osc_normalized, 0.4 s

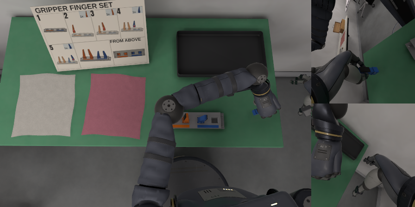R 430 -330 200, 0 0 -100, 100 0 0, 96, tips 15 -12 123, 21 106 124, 4 106 125, -13 107 122, -28 104 102. L 408 -236 106, 11 -36 -93, 96 27 0, 6, tips 15 -30 124, 16 -58 125, 6 -44 67, -10 -40 59, -21 -40 54. Base. Camera 219 197 1040, 25 -2 -97, -6 -100 0

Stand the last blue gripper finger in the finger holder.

[0.000, 0.000, 0.000, 0.000, 0.000, 0.000, -1.00, 0.000, 0.000, 0.000, 0.000, 0.000, 0.000, 0.000, 0.000, 0.000, 0.000, 0.000, 0.000, 0.000, 0.000, 0.000, -0.019, 0.029, 0.080, -0.013, 0.001, -0.055, 1.00, 0.000, 0.000, 0.000, 0.000, 0.000, 0.000, 0.000, -0.001, -0.019, -0.006, -0.005, -0.011, -0.003, -0.008, -0.014, 0.000, 0.000, 0.000]
